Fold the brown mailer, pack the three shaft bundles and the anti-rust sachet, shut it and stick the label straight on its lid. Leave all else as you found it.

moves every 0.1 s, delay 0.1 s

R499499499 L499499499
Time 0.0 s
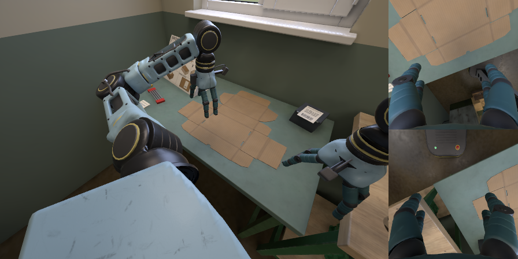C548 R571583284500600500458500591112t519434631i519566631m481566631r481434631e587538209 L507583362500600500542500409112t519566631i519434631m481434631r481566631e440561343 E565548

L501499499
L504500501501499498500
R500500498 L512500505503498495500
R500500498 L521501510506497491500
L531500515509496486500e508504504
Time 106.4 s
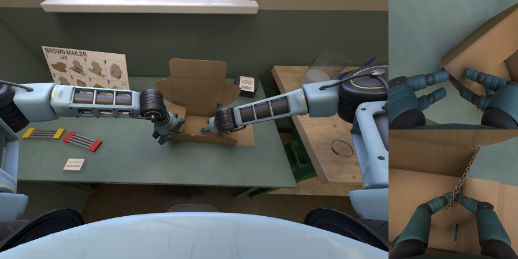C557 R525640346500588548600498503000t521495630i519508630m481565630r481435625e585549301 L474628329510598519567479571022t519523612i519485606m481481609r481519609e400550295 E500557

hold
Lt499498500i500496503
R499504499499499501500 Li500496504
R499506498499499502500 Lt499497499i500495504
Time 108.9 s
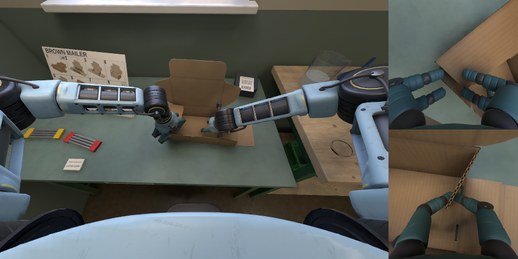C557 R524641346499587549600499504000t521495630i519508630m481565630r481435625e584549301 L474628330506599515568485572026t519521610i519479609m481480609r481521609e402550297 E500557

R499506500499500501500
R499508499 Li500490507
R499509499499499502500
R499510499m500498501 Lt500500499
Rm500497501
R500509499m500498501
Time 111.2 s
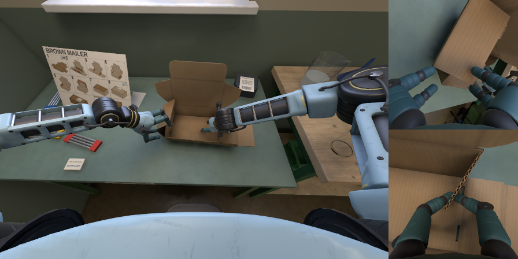C557 R524641346499588548600499504000t521495630i519508630m481568628r481436625e585550302 L466623330558576529566435537058t518537619i519463619m481463619r481537619e378555269 E500557

hold
hold
hold
hold
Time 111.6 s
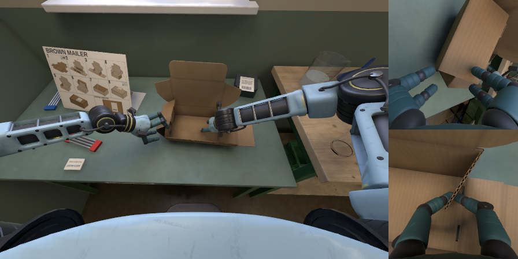C557 R524641346499588548600499504000t521495630i519508630m481568628r481436625e585550302 L465624330562573529565432534058t519537619i519463619m481463619r481537619e377556268 E500557

hold
hold
L501500501
Lt501499500
L501501501
hold
L501501501
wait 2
L499502500502503497500
L498504499503505495500t499500500
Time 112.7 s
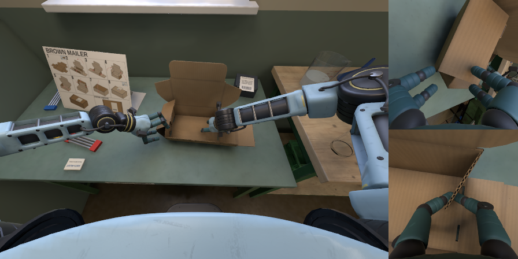C557 R524641346499588548600499504000t521495630i519508630m481568628r481436625e585550302 L465624331562573529564431533057t519536619i519463619m481463619r481537619e377556268 E500557

L498506499504507492500
L501505500504508492500
L505504500503507494500
L509502500501506497500
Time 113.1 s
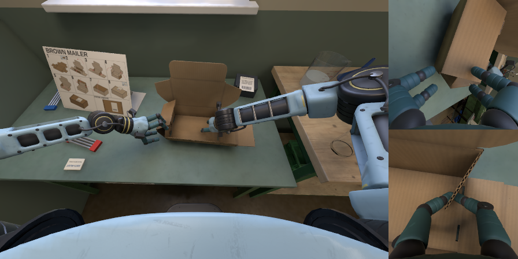C557 R524641346499588548600499504000t521495630i519508630m481568628r481436625e585550302 L465626330570566527561425525057t518536619i519463619m481463619r481537619e377558266 E500557

L512501499500505500500
L514500499499503502500e506497513
L514500499499501503500
L514500499499499504500
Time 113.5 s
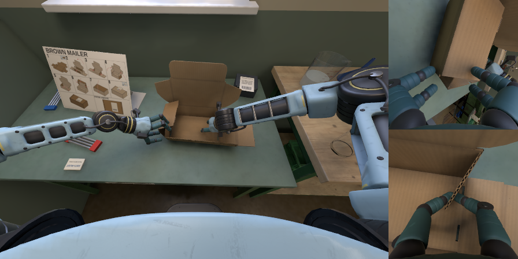C557 R524641346499588548600499504000t521495630i519508630m481568628r481436625e585550302 L468626330571566524562425523057t518536619i519463619m481463619r481537619e379558269 E500557

L512500500498496504500
L510500501498492504500
L509500503498489503500
L507499505499488503500
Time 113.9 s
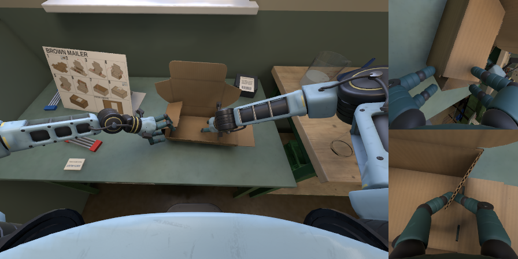C557 R524641346499588548600499504000t521495630i519508630m481568628r481436625e585550302 L471626330566570527564428529057t518536619i519463619m481463619r481537619e380556273 E500557

L506499506499488502500i500501500
L505499508499487502500
L505499510499487501500r500501500
L505500513499486501500
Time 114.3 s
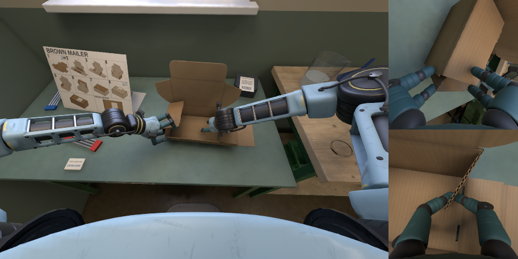C557 R524641347499588548600499504000t521495630i519508630m481568628r481436625e585550302 L473626331561572535561430537058t518536619i519462619m481463619r481534618e381557275 E500557

L505500516498486501500r500503501
L505500516498487502500r500505502
Li500503500r500509503
L503499509499494501500i500502500r500513504
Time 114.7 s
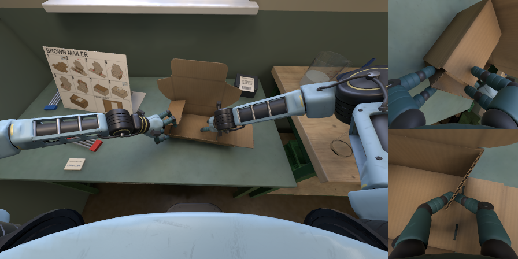C557 R524641347500588548600499502000t521496630i519508630m481568628r481434625e585550302 L474626335555573541557431545057t518536619i519463619m481463619r481527616e382559276 E500557

L502500507r500516504
Lr500518504
Lr500520504
Lr500522504
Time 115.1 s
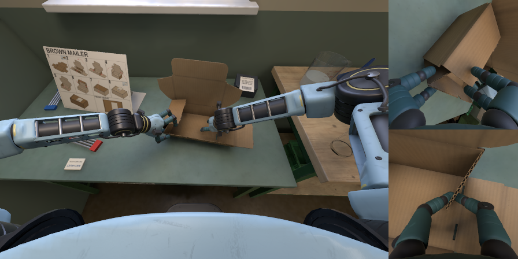C557 R524641347501588548600499501000t521496630i519509630m481568628r481434625e585550302 L474626335554573542556431546057t518536619i519463619m481463619r481527616e383559276 E500557

Lr500524504
Lr500525504
Lr500525504
Lr500525503
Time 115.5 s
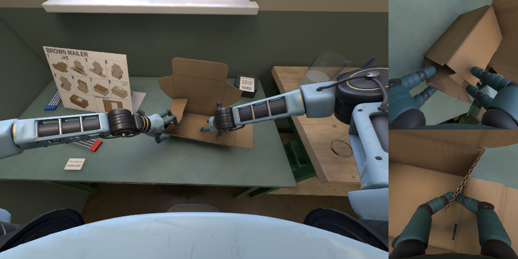C557 R525641347501588547600499501000t521496630i519509630m481568628r481433625e585550302 L474626335554573542557431546056t518536619i519464619m481463619r481533618e383559276 E500557

Lm500501500r500525502
hold
Li500500499r500524501
L502500504499499500500t500503504i500496506m500497506r500530504
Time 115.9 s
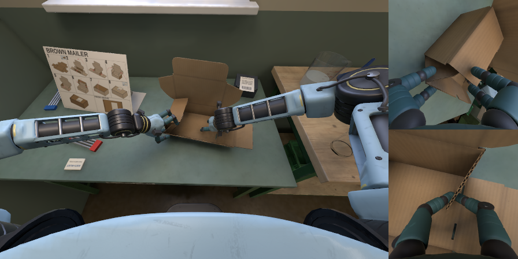C557 R525641347501588547600499501000t521496630i519509630m481568628r481433625e585550302 L474626335554573542557431545056t518536619i519464619m481463619r481535619e383559276 E500557

L499499502499502500500t500514511i500483513m500484513r500540506
L495498499499507500500t500517511i500480513m500482513r500537507
L491497499499510500500t500513507i500480508m500482508r500532502e495486495
L488497500498511500500t500509503i500485503m500491503
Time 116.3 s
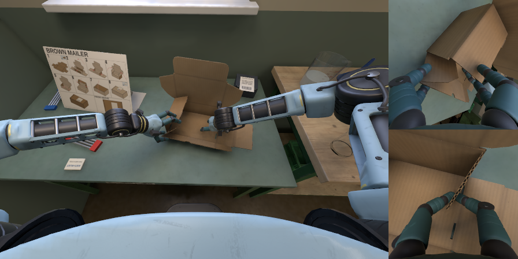C557 R525641347501588547600499501000t522497630i519509631m481568628r481433625e585550302 L472625334557572539559431541092t519554630i519446632m481444633r481558631e381557274 E500557

L487497501499512499500i500495500m500498500
L485498499500513498500i500502498m500503498r500493501
L486498499501513497500r500485503
L486498501501513497500r500486503
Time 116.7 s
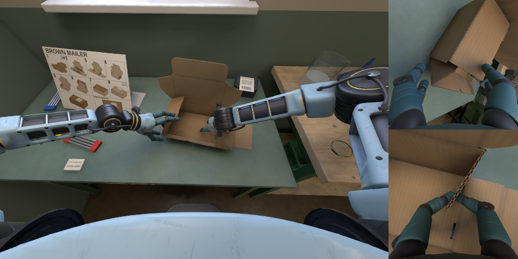C557 R524641346500588547600499502000t522497630i519509631m481568628r481433625e585550302 L467624333563571530563430533100t518559632i519443632m481443632r481565630e379554271 E500557

L486498501501513496500t500499500i500501499m500501499
L485499502502512494500t500498500r500496501
L485498502502512493500t500497500r500498500
L485498502503511492500
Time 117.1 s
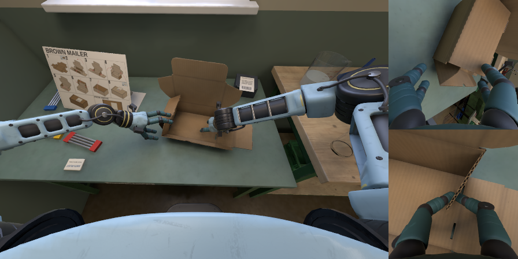C557 R524641346500588547600499502000t522497630i519509631m481568628r481433625e585550302 L462624334571567522563426523098t519558631i519444631m481444631r481557631e378557268 E500557

L484498502502511492500t500498500
L485498503502511493500
L489499502502508495500
L495499501502505497500
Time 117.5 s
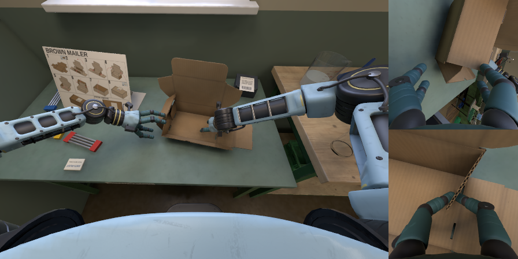C557 R524641346500588547600499502000t522497630i519509631m481568628r481433625e585550302 L457623334578561515559421514096t519556632i519444631m481444631r481556631e378559267 E500557

hold
hold
L501500500
hold
L502502501500502500500t500510499i500490500m500490500r500509500
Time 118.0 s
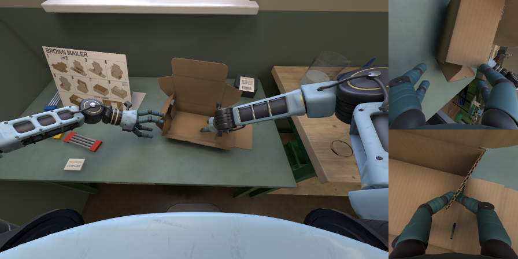C557 R524641346500588547600499502000t522497630i519509631m481568628r481433625e585550302 L457623334579559514558420512096t519556632i519444631m481444631r481556631e377560266 E500557

L505506503500505500500
L510509505501507499500t500507500
L515508507501508499500t500502500r500503500
L519506507501507500500
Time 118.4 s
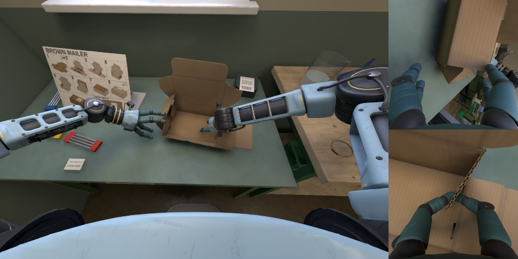C557 R524641346500588547600499503000t522497630i519509631m481568628r481433625e585550302 L459625335580559509558419507112t519566631i519434631m481434631r481565631e380562270 E500557

L521504507500506501500
L521503504
L521502502500501502500
L520501499500498503500
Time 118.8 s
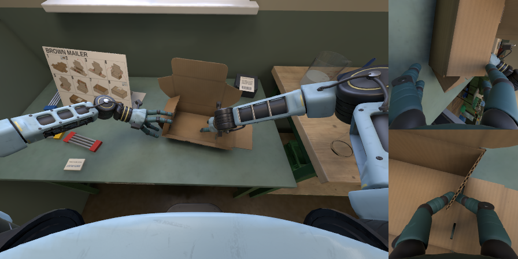C557 R524641346500588547600499503000t522497630i519509631m481568628r481433625e585550301 L465626337580559505559419505112t519566631i519434631m481434631r481566631e383563275 E500557

L519501498500496504500
L516501499500494504500t500500501e503491507
L512502501499490504500e501491504
L509501503499488505500e500489503
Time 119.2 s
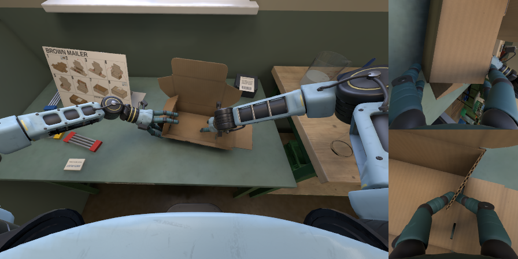C557 R524641346500588547600499503000t522497630i519509631m481568628r481433625e585550302 L470627337577563510562422508112t519566631i519433630m481434631r481566631e384561277 E500557

L508502503499486505500t500499500i500502501e500489503
L507500504499485505500i500503501e502485506
L507499505498485505500i500504502
L507497506498486506500i500505502
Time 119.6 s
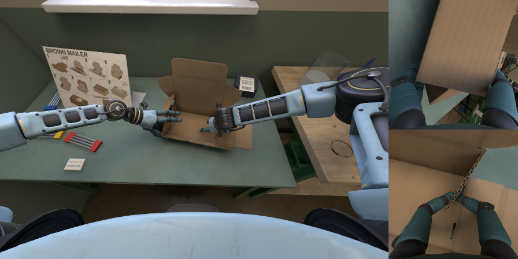C557 R524641346500588547600499503000t522497630i519509631m481568628r481433625e585550302 L472627339570568522564426521112t519566631i519431630m481434631r481566631e384557279 E500557

L508496506497486506500i500506502
L507495505498488505500
L505496504498492504500t500499500i500508503
L503497502499496502500i500510504m500502501
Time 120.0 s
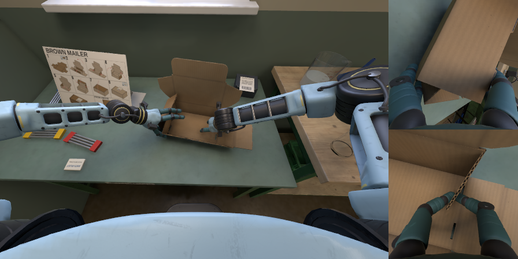C557 R524641346500588547600499503000t522497630i519509631m481568628r481433625e585550301 L473626340564571529565430530112t519566631i519429629m481433631r481566631e387549283 E500557

Lt500499500i500511504
L502499501i500512505
Li500513505m500502501
Li500513505
L504496502499498502500i500514505e503499503
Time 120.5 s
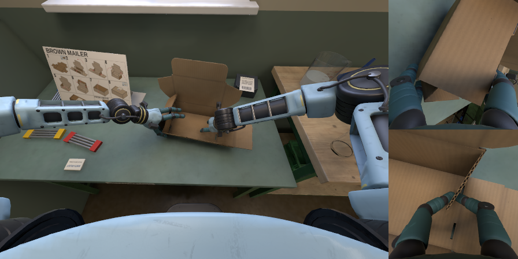C557 R524641346500588547600499503000t522497630i519509631m481568628r481433625e585550302 L473626340563572529565430531112t519566631i519430629m481434631r481566631e387548283 E500557

L505493505498496504500i500515505m500502500e506495506
L507489506497494505500i500516505e507494507
L508487508497494505500t500498501e509492509
L508488508497494505500i500517505e509492509
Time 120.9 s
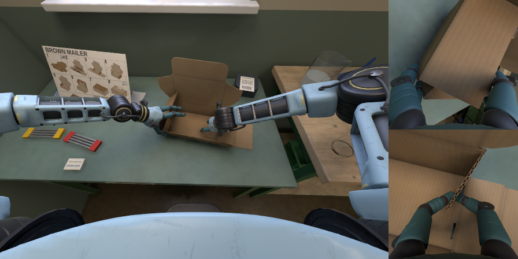C557 R524641346500588547600499503000t522497630i519509631m481568628r481433625e585549301 L474624341559575530566434535112t519566630i519431630m481434631r481566631e389546284 E500557

L508489509497494505500m500502501e509492509
L508490510497495504500i500516505e509493509
L508491510498495504500
L506493508
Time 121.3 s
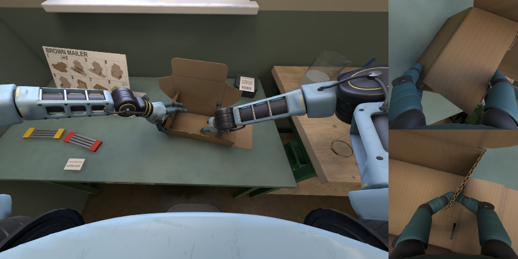C557 R524641346500588547600499503000t522497630i519509631m481568628r481433625e585550302 L476621344553579531568438541111t518565631i519438632m481434631r481566631e392544287 E500557

Li500510503
Lt500501500i500509503m500504502
Li500508502
Li500507502
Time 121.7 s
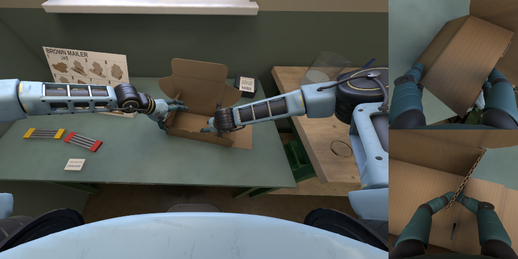C557 R524642346500588547600499503000t522497630i519509631m481568628r481433625e585550302 L476620345551580532568440543111t518565631i519438633m481434631r481566631e393543288 E500557

L503499501
Li500506502
Li500505501m500504501
L502498500501500498500i500505501
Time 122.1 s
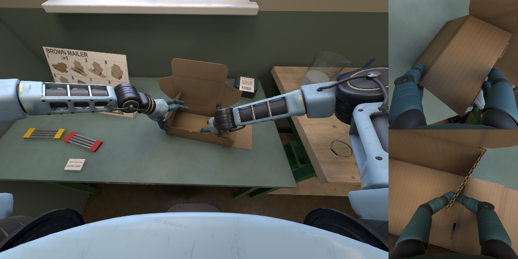C557 R524642346500588547600499503000t522497630i519509631m481568628r481433625e585550302 L476620345551580532568440543112t518566631i519438632m481434631r481566631e393543288 E500557

L501496499502500495500i500504501
L499494498504500492500
L498492498506500490500i500504501
L497492498507500489500i500504501
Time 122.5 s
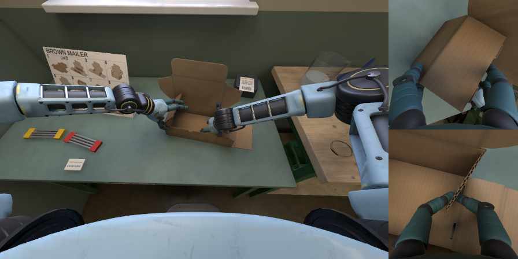C557 R524642346500588547600499503000t522497630i519509631m481568628r481433625e585550301 L476619345555576534565435541112t518566631i519436632m481435631r481566631e390545285 E500557

L497492497507500489500i500503501
L497493497506500491500
hold
hold
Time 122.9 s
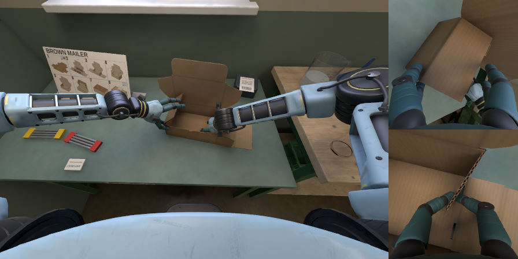C557 R524642346500588547600499503000t522497630i519509631m481568628r481433625e585550302 L475616344563567539557426536112t518566631i519436631m481435631r481566631e385547280 E500557

Li500503501m500502501
Li500502501
hold
L502500501499500499500
L500501502496498497500i500502501m500501501
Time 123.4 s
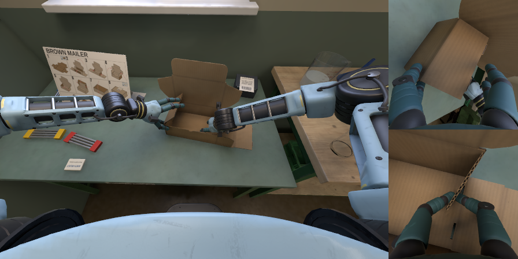C557 R524642346500588547600499503000t522497630i519509631m481568628r481433625e585550302 L475616344564566540556425535112t518566631i519436632m481435631r481566631e385547280 E500557

L498503505491496494500
L496504506488494492500i500502501
L495504507486494491500m500502500
L495504507486493491500i500501500m500501500
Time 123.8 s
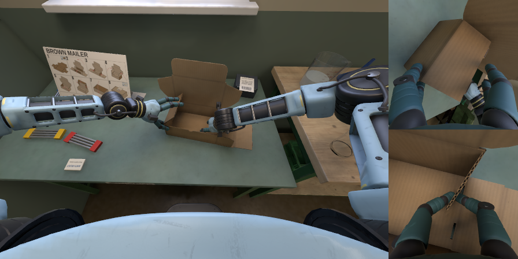C557 R524642346500588547600499503000t522497630i519509631m481568628r481433625e585550302 L474617345566566536550425545112t518566631i519436632m481435632r481566631e385549280 E500557

L495504507486494491500i500499500
L497502505490495493500m500501500
L499501503i500499499m500501500
Li500499499m500501500
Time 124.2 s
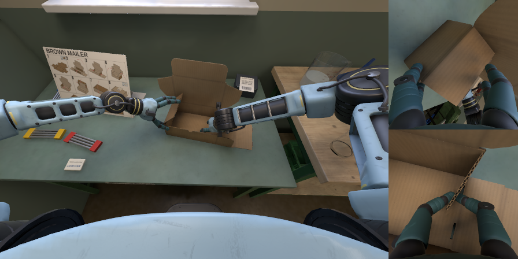C557 R524642346500588547600499503000t522497630i519509631m481568628r481433625e585550302 L472618347570564531540429558112t518566631i519435632m481435631r481566631e385553280 E500557

Lm500501500
hold
hold
L500501499t500490500i500511500r500489500
L498502498t500489500i500512500m500501500r500488500
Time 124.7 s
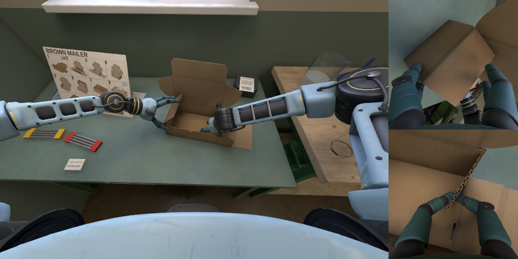C557 R524642346500588547600499503000t522497630i519509631m481568628r481433625e585550302 L472618347570564531539429558110t518563632i519436631m481435631r481563631e384553279 E500557

L498503497t500490499i500512500r500489500
L498503497t500490499i500512500r500489499
L499503498t500489499i500512500r500489499
L500503498t500488492i500513495r500489494
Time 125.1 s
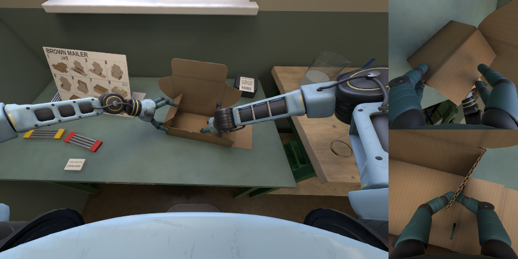C557 R524642346500588547600499503000t522497630i519509631m481568628r481433625e585550302 L470619346570564531539429559079t519546630i519451631m481435631r481546631e384553278 E500557

L500503498t500490489i500513489r500489488
L500503498i500508492r500494491
L500503497t500497496i500506494m500502501r500496495
L500503497t500495502i500510503m500515504r500492503
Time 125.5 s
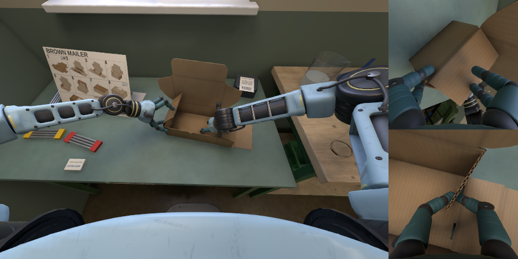C557 R524642346500588547600499503000t522497630i519509631m481568628r481433625e585550302 L470620346570564532539429558061t519537620i519461622m481435631r481538621e383554278 E500557

L500504497t500486501i500523500m500534505r500478500
L500503498t500478496i500536492m500552500r500466492
L501503498501501502500t500480494i500534488m500550495r500468488
L504501498503502503500t500492494i500518489m500532495r500486491
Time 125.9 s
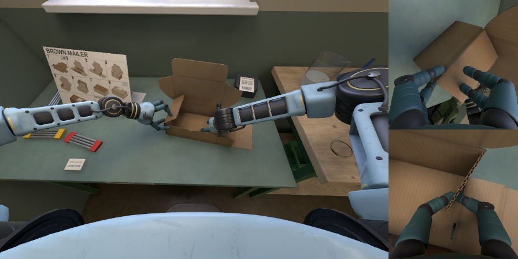C557 R525642346500588547600499502000t522497630i519509631m481569628r481433625e585550302 L469621344570565531540429558004t519515617i519494617m481468636r481505615e383554277 E500557

L506500500505503505500t500520501i500471499m500490486r500529502
L506501500507504506500i500466504m500492476r500537505
L506504499507503508500m500490476r500537502
L505508497506503509500i500480502m500494484r500514500
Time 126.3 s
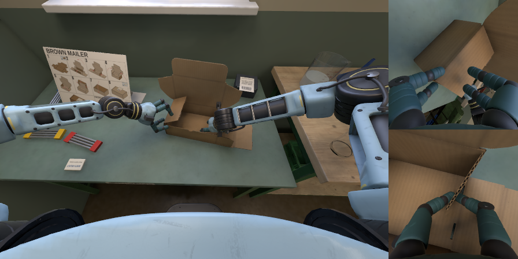C557 R524642346500588547600499502000t522497630i519509631m481568628r481433625e584550302 L470622344567567532546429553049t519535619i519470618m481465617r481536619e384552278 E500557

L506508498505503509500i500486500m500493494r500502500
L506507499505503510500m500488501r500499500e507493510
L506506499504503511500i500497500m500490506e508494510
L506506499503504512500m500491506e509494511
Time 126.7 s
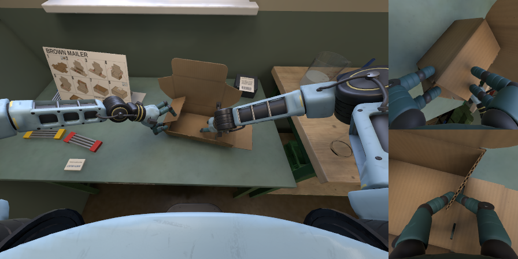C557 R524642346500588547600499502000t522497630i519509631m481568628r481433625e585550302 L472624343560572534556431547058t519536619i519462619m481470613r481538619e386549282 E500557

L507508501501505513500m500490506r500499500e513493515
L507510503499505514500i500498499m500490506e518492519
L507511505496503515500m500489506r500498500
L507513506494502515500i500499499m500489506r500498499
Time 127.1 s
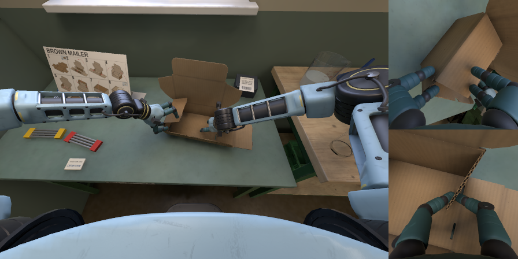C557 R524641347500588547600499502000t522497630i519509631m481568628r481433625e585550302 L473624343550582530568442545058t519536619i519462619m481467617r481537619e391545287 E500557

L506514506493501514500i500499499m500489505
L505514505494500513500i500500499m500490505r500499500
L503514504496500509500
L502515503497499507500i500501500r500502503
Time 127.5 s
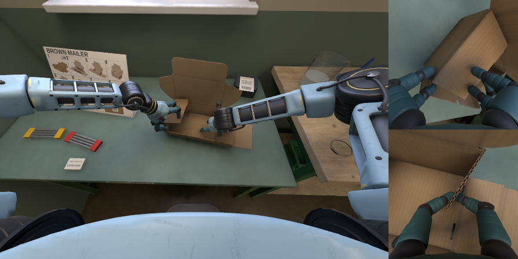C557 R524641347500588548600499502000t522497630i519509631m481568628r481432625e584550303 L474624344540589523575454547058t519536619i519462619m481460622r481533616e396543293 E500557

Lm500496500r500504503
Lm500497499r500504504
Li500502499m500498499r500505504
Lm500499499r500506505
L500514503496499503500i500503499m500499499r500507505
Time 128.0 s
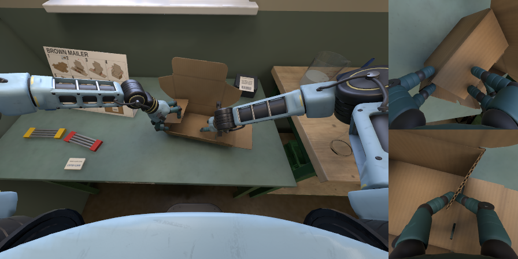C557 R524641347500588548600499502000t522497630i519509631m481568628r481432625e585550303 L474624344540589523575454547058t519536619i519462619m481460621r481534616e397543293 E500557

L499512504490499499500m500500499r500507506
L499509506485499496500m500500498r500507506
L499506507482499493500r500507506
L499503507481500492500m500500499r500506505
